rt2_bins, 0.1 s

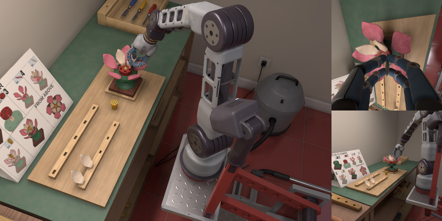R 683 -281 204, 40 -3 -91, -91 2 -40, 0, tips 18 -7 146, 18 7 146, -18 7 146, -18 -7 147. Base. Camera 357 687 1147, 11 -62 -78, -96 -28 9

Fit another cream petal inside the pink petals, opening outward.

0 128 128 127 127 128 127 255 128 128 128 128 128 128 128 128 128 128 128 128 128 128 128
